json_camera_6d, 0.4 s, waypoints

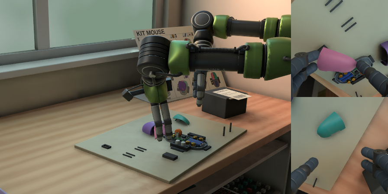R 174 1 1296, -3 96 29, 11 -28 95, 71, tips 0 -44 146, 12 43 146, -12 43 147. L 40 78 1050, 14 88 45, -16 -43 89, 61, tips 0 36 145, 12 -40 147, -12 -44 147. Base. Camera 457, 3 -96 -29
{"right": {"position": [0.174, 0.001, 1.296], "rotation": [-0.993, -0.062, 0.096, 0.110, -0.284, 0.953], "gripper": 0.071, "thumb": [0.000, -0.044, 0.146], "index": [0.012, 0.043, 0.146], "middle": [-0.012, 0.043, 0.147]}, "left": {"position": [0.040, 0.078, 1.050], "rotation": [-0.977, 0.195, -0.086, -0.163, -0.428, 0.889], "gripper": 0.061, "thumb": [0.000, 0.036, 0.145], "index": [0.012, -0.040, 0.147], "middle": [-0.012, -0.044, 0.147]}, "base": [0.000, 0.000, 0.000]}

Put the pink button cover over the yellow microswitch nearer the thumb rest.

{"right": {"position": [0.175, 0.001, 1.296], "rotation": [-0.993, -0.063, 0.096, 0.110, -0.284, 0.953], "gripper": 0.071, "thumb": [0.000, -0.044, 0.145], "index": [0.012, 0.044, 0.146], "middle": [-0.012, 0.044, 0.147]}, "left": {"position": [0.068, 0.064, 1.104], "rotation": [-0.650, 0.664, -0.370, -0.621, -0.184, 0.762], "gripper": 0.058, "thumb": [0.000, 0.035, 0.145], "index": [0.012, -0.037, 0.147], "middle": [-0.012, -0.044, 0.147]}, "base": [0.000, 0.000, 0.000]}
